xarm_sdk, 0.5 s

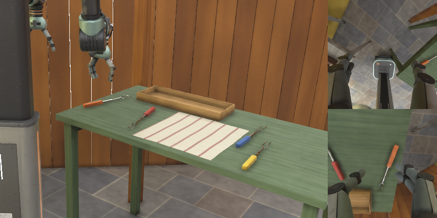R 468 -257 151, 0 0 -100, 48 88 0, 68, tips 0 -48 146, 12 37 147, -12 37 147. L 618 61 241, 0 0 -100, 0 -100 0, 126, tips 0 75 145, 12 -74 147, -12 -74 147. Base. Camera -1367 -425 660, 94 -6 -34, -5 -100 6
right.set_servo_cartesian([467.9, -256.5, 151.2, -180.0, -0.1, 151.3])
right.set_gripper_position(455)
right.move_thumb(0.0, -48.0, 145.6)
right.move_index(11.5, 36.7, 146.6)
right.move_middle(-11.5, 36.7, 146.6)
left.set_servo_cartesian([618.1, 60.8, 240.7, -179.9, 0.1, 0.0])
left.set_gripper_position(850)
left.move_thumb(0.0, 75.1, 145.4)
left.move_index(11.5, -74.1, 146.5)
left.move_middle(-11.5, -74.1, 146.5)
base.move(0.0, 0.0, 0.0)

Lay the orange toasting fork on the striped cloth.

right.set_servo_cartesian([501.4, -238.8, 119.8, -179.9, -0.2, 135.1])
right.set_gripper_position(260)
right.move_thumb(0.0, -27.7, 145.6)
right.move_index(11.5, 26.9, 146.7)
right.move_middle(-11.5, 26.9, 146.7)
left.set_servo_cartesian([617.9, 60.7, 240.7, -180.0, 0.1, 0.0])
base.move(-0.1, 0.0, 0.0)
